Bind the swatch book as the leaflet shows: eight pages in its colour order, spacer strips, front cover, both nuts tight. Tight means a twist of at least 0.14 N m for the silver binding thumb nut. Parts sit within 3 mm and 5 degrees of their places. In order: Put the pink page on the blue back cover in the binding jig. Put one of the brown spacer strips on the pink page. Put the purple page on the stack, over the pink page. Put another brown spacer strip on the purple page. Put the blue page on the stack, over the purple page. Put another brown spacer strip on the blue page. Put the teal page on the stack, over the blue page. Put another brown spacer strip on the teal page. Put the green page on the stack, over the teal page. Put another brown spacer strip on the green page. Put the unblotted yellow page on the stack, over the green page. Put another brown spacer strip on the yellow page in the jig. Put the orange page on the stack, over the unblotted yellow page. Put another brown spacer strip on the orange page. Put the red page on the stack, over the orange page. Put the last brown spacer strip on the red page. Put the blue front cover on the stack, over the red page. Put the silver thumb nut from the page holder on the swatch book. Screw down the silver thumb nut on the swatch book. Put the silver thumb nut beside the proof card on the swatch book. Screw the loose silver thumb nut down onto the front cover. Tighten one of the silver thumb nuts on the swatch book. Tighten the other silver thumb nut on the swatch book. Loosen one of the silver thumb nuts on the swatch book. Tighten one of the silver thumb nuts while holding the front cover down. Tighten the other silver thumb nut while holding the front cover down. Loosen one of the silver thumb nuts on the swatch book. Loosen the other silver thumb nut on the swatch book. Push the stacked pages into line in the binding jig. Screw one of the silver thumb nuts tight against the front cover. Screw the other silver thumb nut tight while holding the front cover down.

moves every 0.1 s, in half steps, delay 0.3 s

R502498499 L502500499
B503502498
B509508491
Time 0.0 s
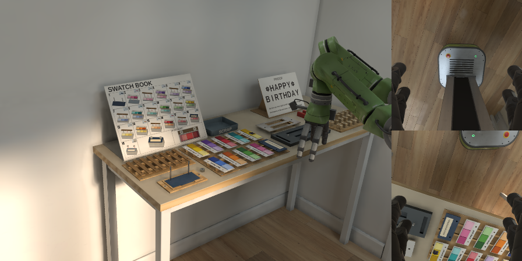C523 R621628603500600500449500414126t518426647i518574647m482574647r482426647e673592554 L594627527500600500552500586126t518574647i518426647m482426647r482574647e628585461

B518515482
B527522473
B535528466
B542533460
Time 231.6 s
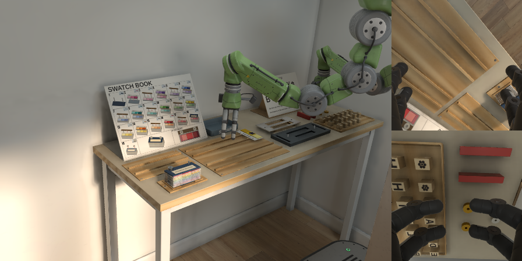C523 R668658738511599508437501578029t518477631i518523631m482523631r482478631e702611669 L535642596500600500485500401126t518572647i518428647m482429647r482571647e607607584

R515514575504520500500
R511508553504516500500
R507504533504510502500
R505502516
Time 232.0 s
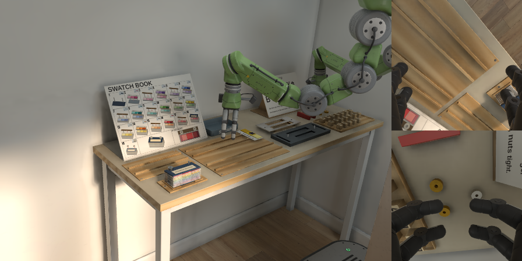C523 R672663759514599505454502589029t518477631i518523631m482523631r482478631e698601687 L535642596500600500485500401126t518572647i518428647m482429647r482571647e607607584

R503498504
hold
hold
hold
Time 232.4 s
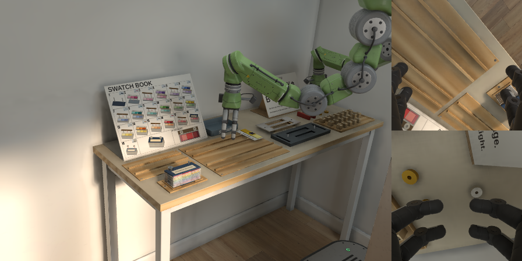C523 R674664768514599505461501592029t518477631i518523631m482523631r482478631e697595695 L535642596500600500485500401126t518572647i518428647m482429647r482571647e607607584

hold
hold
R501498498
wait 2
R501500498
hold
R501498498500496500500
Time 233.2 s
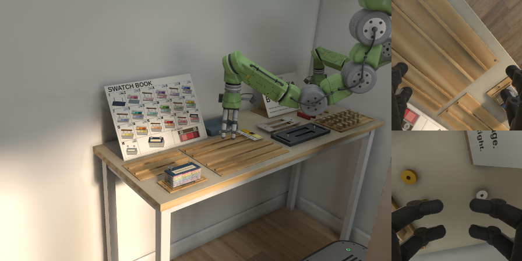C523 R674664768514599506461500592029t518477631i518523631m482523631r482478631e697595694 L535642596500600500485500401126t518572647i518428647m482429647r482571647e607607584

R498496499499490502500
R494494499499480502500
R491494500498468504500
R488492501497456505500
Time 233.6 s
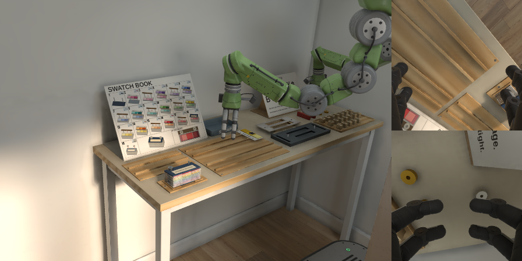C523 R673664768514599506459500591029t518477631i518523631m482523631r482478631e697595694 L535642596500600500485500401126t518572647i518428647m482429647r482571647e607607584

R486490501497448505500
R484490501495448506500
R486492501495454504500
R489492503498464504500
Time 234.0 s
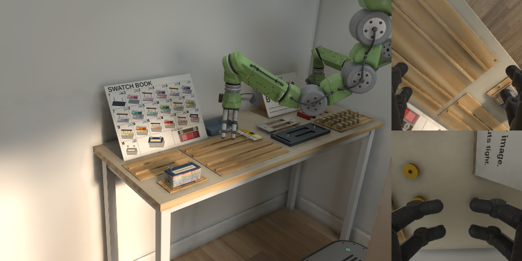C523 R671663769509599507436500577029t518477631i518523631m482523631r482478631e697595694 L535642596500600500485500401126t518572647i518428647m482429647r482571647e607607584

R493494501498474504500
R498496499497484501500
R501498498
hold
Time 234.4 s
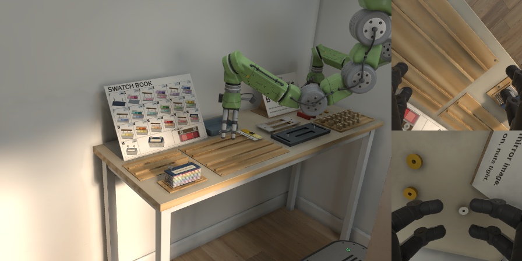C523 R667662769504600507415500553029t518477631i518523631m482523631r482478631e697594695 L535642596500600500485500401126t518572647i518428647m482429647r482571647e607607584

hold
B501499500
B505492500
B513481501
B519472501
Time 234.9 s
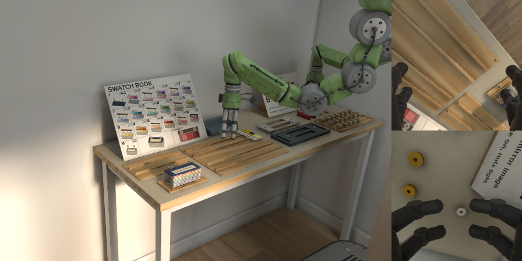C523 R667662769504600506413500549029t518477631i518523631m482523631r482478631e696593695 L535642596500600500485500401126t518572647i518428647m482429647r482571647e607607584

R508506511499500502500 B519471500
B513480500
hold
hold
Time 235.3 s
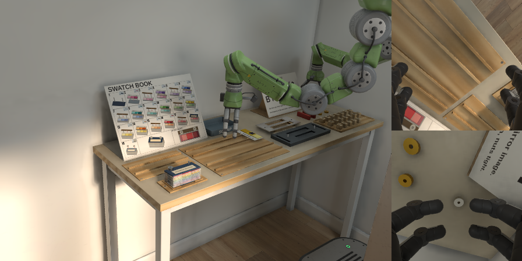C523 R669661776504600507413500549029t518477631i518523631m482523631r482478631e699593704 L538642602500600501486501401126t518572647i518428647m482429647r482571647e610607592

hold
hold
hold
hold
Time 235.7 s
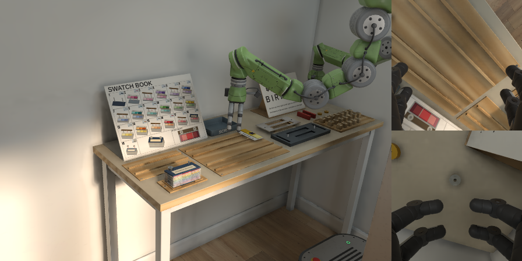C523 R673663785503600506413500549029t518477631i518523631m482523631r482478631e702594709 L542642611500600500485499401126t518572647i518428647m482429647r482571647e612607598

hold
hold
hold
hold
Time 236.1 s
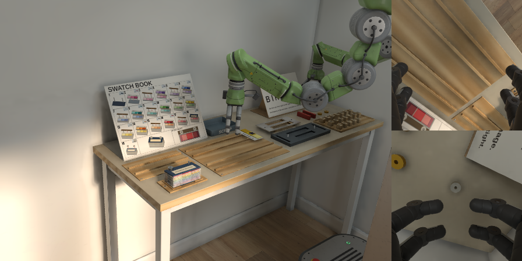C523 R671661782504600506413500549029t518477631i518523631m482523631r482478631e701593709 L540642608500600500486500401126t518572647i518428647m482429647r482571647e612607598

R501508494 L500500496
R502526496
R504542497
R504550497
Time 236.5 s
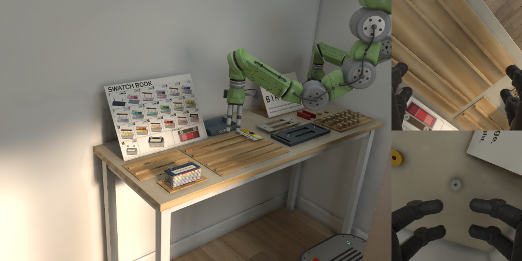C523 R672661783503600506413500549029t518477631i518523631m482523631r482478631e702594709 L541642609500600500486500401126t518572647i518428647m482429647r482571647e612607598

R503544499
R501528498
R502512496
hold
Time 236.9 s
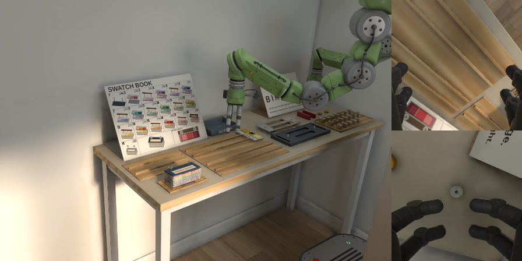C523 R672670782504600506413500549029t518477631i518523631m482523631r482478631e701593709 L540642609500600500486500401126t518572647i518428647m482429647r482571647e612607598

hold
hold
hold
hold
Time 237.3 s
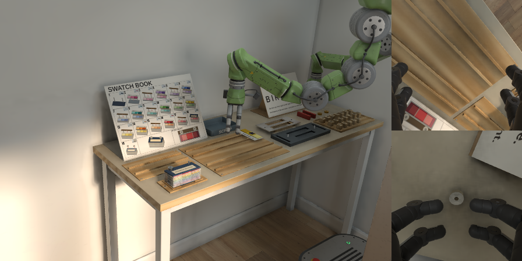C523 R672674782504600506413500549029t518477631i518523631m482523631r482478631e701593710 L541642609500600500486500401126t518572647i518428647m482429647r482571647e612607598

hold
R504498497
hold
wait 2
R502506501
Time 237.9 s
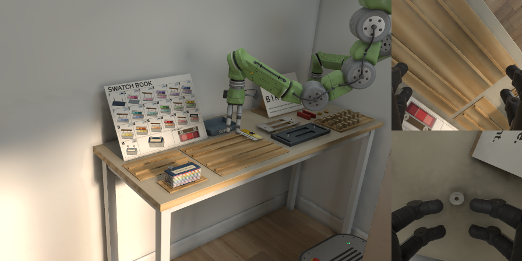C523 R672674782503600506413500549029t518477631i518523631m482523631r482478631e701593710 L541642609500600500486500401126t518572647i518428647m482429647r482571647e612607598

R502514501
R503518499
R503516499
R504510497
hold
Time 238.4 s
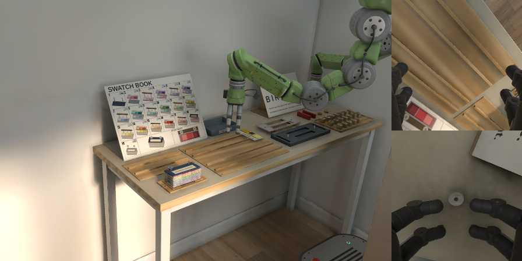C523 R672676783503600506413500549029t518477631i518523631m482523631r482478631e701591711 L541642609500600500486500401126t518572647i518428647m482429647r482571647e612607598

R502498496
Rt500504500i500497500m500497500r500503500
Rt500507500i500494500m500495500r500506500
Rt500506500m500495500
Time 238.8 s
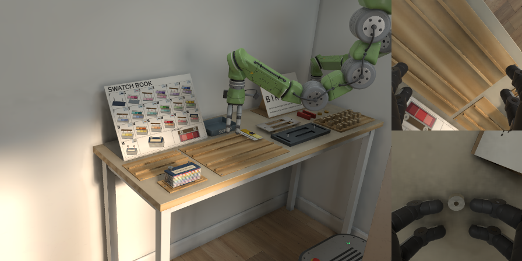C523 R672679783504600506413500549029t518477631i518523631m482523631r482478631e700589713 L540642609500600500486500401126t518572647i518428647m482429647r482571647e612607598

Ri500494500m500495500r500506500
Rt500502500i500494499m500495500r500506499
Rt500502500i500494500m500495500r500506500
Rt500499500i500499500m500495500r500506500
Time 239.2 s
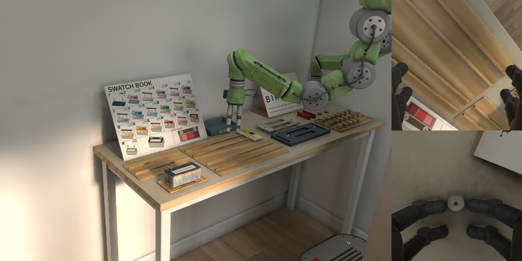C523 R672678783503600506413500549019t518483631i518518631m482519631r482482631e700589713 L541642609500600500486500401126t518572647i518428647m482429647r482571647e612607598

Rt500498500m500495500r500505500
Ri500500499m500495500r500506500
Rm500495500r500506500
Rm500495500
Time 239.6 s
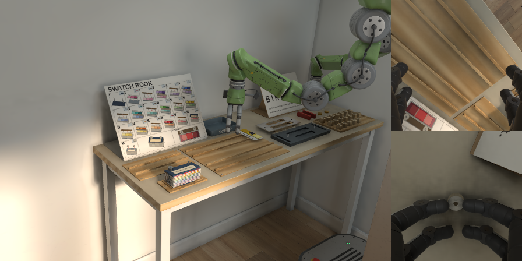C523 R672678783503600506413500549014t518484631i518515632m482513631r482489631e700589713 L541642609500600500486500401126t518572647i518428647m482429647r482571647e612607598

Rt500502500i500499500m500497500r500501500
Rt500505498i500495498m500497497r500504497
Rt500507497i500492496m500494495r500507495
Rt500505498i500493497m500495497r500506496
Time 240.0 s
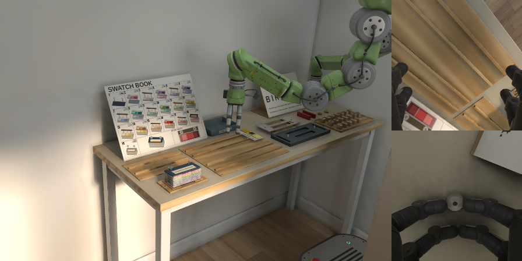C523 R672678783503600506413500549016t518482631i518515631m482508631r482494632e700589713 L541642609500600500486500401126t518572647i518428647m482429647r482571647e612607598

Rr500506497
Rt500505498i500493497m500494498r500506497
Rm500494497
hold
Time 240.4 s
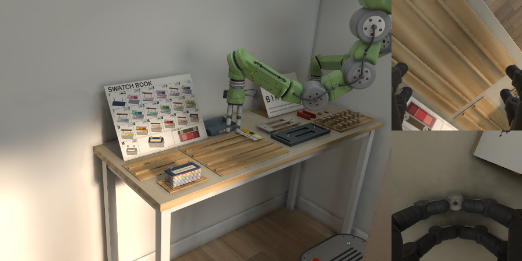C523 R672678783503600506413500549013t518485631i518514631m482507630r482495630e700589713 L541642609500600500486500401126t518572647i518428647m482429647r482571647e612607598

R504498497
R504486497
R504472497
R502450496
R502432492500496500500
R508422477500478500500
R514426456500458500500
